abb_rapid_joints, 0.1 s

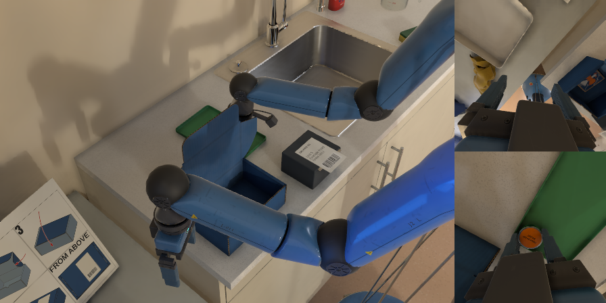R joints 2 19 74 3 -85 -17, 583 -220 27, 13 4 -99, 27 -96 0, 48. L joints 3 26 89 0 -115 -3, 574 241 166, 0 0 -100, 0 -100 0, 94. Torso joints 845. Base. Camera 307 768 1049, 20 -68 -71, -97 -25 -3
T_ROB_R: MoveAbsJ [1.6,19.1,74.0,2.5,-85.4,-17.3], vmax, fine, tool0;
T_ROB_R: g_MoveTo 47.7;
T_ROB_L: MoveAbsJ [3.0,25.8,89.3,0.0,-115.1,-3.0], vmax, fine, tool0;
T_ROB_L: g_MoveTo 94.0;
Set_torso [845.0];
Set_base [0.0,0.0,0.0];

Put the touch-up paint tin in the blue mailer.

T_ROB_R: MoveAbsJ [1.6,19.1,74.8,2.6,-86.2,-17.3], vmax, fine, tool0;
T_ROB_R: g_MoveTo 37.9;
Set_base [-0.2,0.0,0.0];
